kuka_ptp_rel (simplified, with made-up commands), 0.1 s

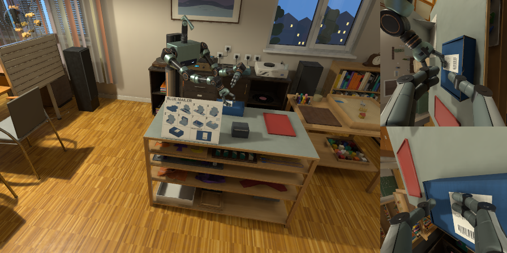R joints 61 -7 41 16 -64 152, 813 -90 905, 57 35 -75, -64 -38 -67, 30, tips 0 -24 145, 12 24 147, -12 23 146. L joints 47 1 73 56 -88 -47, 690 51 992, 31 -82 -48, -30 40 -87, 16, tips 0 17 145, 12 -16 146, -12 -16 147. Torso joints 627. Base. Camera 1857 -1515 1754, -62 57 -54, 66 75 3

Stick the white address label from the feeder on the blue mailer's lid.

R: PTP_REL {A1 -2.56, A2 0.54, A3 4.88, A4 0.21, A5 -2.40, A6 0.17}
R: GRIP(32.5)
L: PTP_REL {A1 0.02, A2 -0.01, A3 -0.07, A4 -0.01, A5 0.02, A6 -0.03}
L: GRIP(15.9)
